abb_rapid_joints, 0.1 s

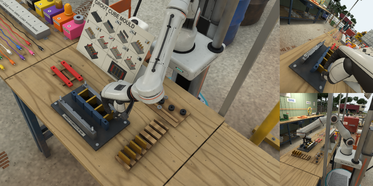R joints -24 35 88 -67 90 96, 651 97 94, 1 -7 -100, 12 -99 7, 2, tips 21 49 176, 23 81 178, 9 63 90, -15 60 80, -31 59 73. Torso joints 493. Base. Camera 1090 584 1011, -50 -40 -77, -69 72 7
MoveAbsJ [-23.8,34.6,87.5,-66.9,90.5,96.5], vmax, fine, tool0;
g_MoveTo 2.3;
Set_thumb [21.3,48.6,176.5];
Set_index [22.5,81.2,178.4];
Set_middle [9.4,63.0,90.2];
Set_ring [-14.6,60.2,80.4];
Set_little [-31.1,59.0,73.2];
Set_torso [492.9];
Set_base [0.0,0.0,0.0];

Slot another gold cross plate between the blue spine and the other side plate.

MoveAbsJ [-26.9,30.5,94.1,-68.0,80.2,95.1], vmax, fine, tool0;
g_MoveTo 1.1;
Set_thumb [21.4,49.1,176.4];
Set_index [21.9,83.4,178.4];
Set_middle [9.4,59.0,98.3];
Set_ring [-14.6,58.2,88.4];
Set_little [-30.1,56.0,81.2];
Set_base [-0.2,0.0,0.0];
